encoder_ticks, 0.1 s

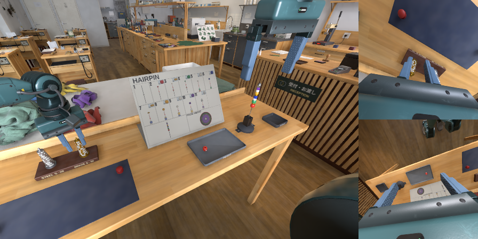R joints -6 128 33 102 -47 102 -150, 347 -331 371, 0 0 -100, 0 100 0, 110. L joints 105 26 -112 72 -73 79 -114, 563 160 120, 1 0 -100, -39 92 0, 31. Torso joints 385. Base. Camera 111 -31 476, 76 -29 -59, -36 -93 0
1977,3509,2424,3205,1518,3204,342,110,3245,2338,771,2873,1221,2950,751,31,385,0,0,2048

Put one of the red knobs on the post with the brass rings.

1977,3509,2425,3205,1517,3204,342,110,3243,2330,764,2935,1218,2925,919,31,385,0,0,2048
